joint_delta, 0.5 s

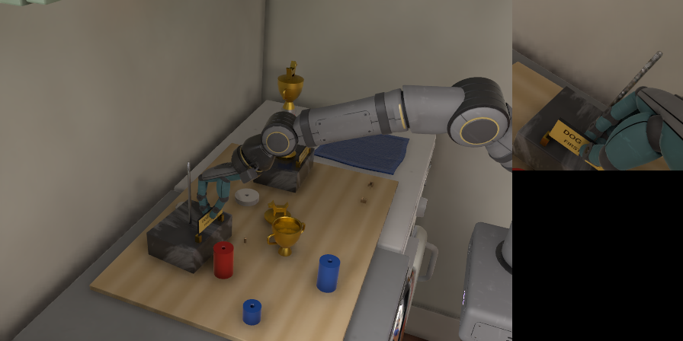R joints -32 46 -23 68 18 28 21, 659 201 112, 7 23 -97, 99 -14 4, 0, tips 13 32 104, 17 44 105, 3 45 105. Torso joints 535. Base. Camera 279 936 702, 31 -80 -52, -92 -38 4

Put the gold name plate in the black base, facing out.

R501510507518503466496501t501512496i499491496m501497498 B500500500
